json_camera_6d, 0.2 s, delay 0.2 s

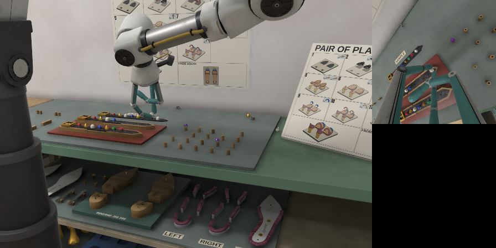R -99 -32 1082, 8 67 74, -1 74 -67, 32, tips 0 -11 200, -38 -22 123, -11 7 200. Base. Camera 361, -3 -95 -30
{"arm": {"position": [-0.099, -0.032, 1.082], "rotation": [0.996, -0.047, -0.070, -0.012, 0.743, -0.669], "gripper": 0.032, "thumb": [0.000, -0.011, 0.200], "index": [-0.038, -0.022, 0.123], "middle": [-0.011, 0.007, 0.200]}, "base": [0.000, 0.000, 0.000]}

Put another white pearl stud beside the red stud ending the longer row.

{"arm": {"position": [-0.158, -0.002, 1.039], "rotation": [0.759, 0.651, -0.015, -0.565, 0.647, -0.512], "gripper": 0.018, "thumb": [0.000, -0.008, 0.198], "index": [-0.038, -0.022, 0.123], "middle": [-0.008, 0.001, 0.198]}, "base": [0.000, 0.000, 0.000]}
